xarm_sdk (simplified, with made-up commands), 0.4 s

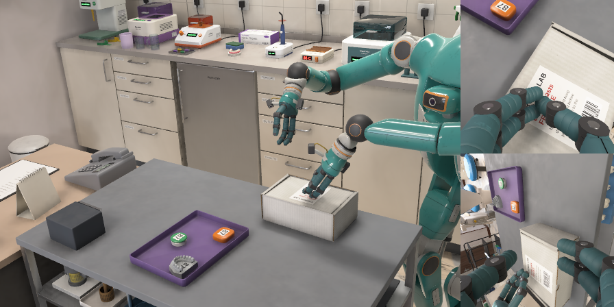R 540 -281 185, 63 42 -65, -59 -29 -76, 45, tips 0 -32 146, 12 30 147, -12 30 147. L 603 -44 113, 39 -40 -83, -64 -77 7, 0, tips 0 6 145, 12 -2 146, -12 -3 146. Base. Camera 1425 1034 853, -43 -80 -41, -87 50 -7
right.set_servo_cartesian([539.6, -280.7, 184.8, -130.8, 3.8, -59.4])
right.set_gripper_position(302)
right.move_thumb(0.0, -31.7, 145.6)
right.move_index(11.5, 30.3, 146.6)
right.move_middle(-11.5, 30.2, 146.8)
left.set_servo_cartesian([603.2, -44.3, 113.1, 175.4, -33.4, -37.4])
left.set_gripper_position(0)
left.move_thumb(0.0, 6.2, 144.8)
left.move_index(11.5, -2.1, 146.2)
left.move_middle(-11.5, -3.0, 146.3)
base.move(0.0, 0.0, 0.0)

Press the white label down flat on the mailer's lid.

right.set_servo_cartesian([539.4, -280.8, 185.7, -130.8, 3.7, -59.4])
right.set_gripper_position(303)
right.move_thumb(0.0, -31.8, 145.6)
right.move_index(11.5, 30.4, 146.5)
right.move_middle(-11.5, 30.2, 146.7)
left.set_servo_cartesian([574.1, -58.4, 104.6, 175.4, -33.5, -37.4])
left.move_thumb(0.0, 4.9, 144.4)
left.move_index(11.5, -1.2, 145.8)
left.move_middle(-11.5, -1.4, 145.8)
base.move(0.0, 0.1, 0.0)
